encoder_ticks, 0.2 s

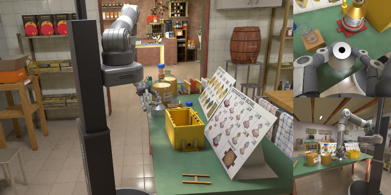R joints -57 65 8 109 -85 70 -113, 381 243 93, 48 -60 -64, -78 -62 0, 45, tips 0 -36 176, 30 124 157, 0 32 179, -30 125 157. Torso joints 922. Base. Camera -268 -1088 629, 37 87 -32, 91 -41 -4
1396,2790,2143,3287,1077,2840,767,45,0,-36,176,30,124,157,0,32,179,-30,125,157,922,0,0,2048

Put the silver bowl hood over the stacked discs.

1397,2790,2143,3287,1076,2839,768,28,0,-25,174,30,117,163,0,15,174,-30,118,163,922,0,0,2048
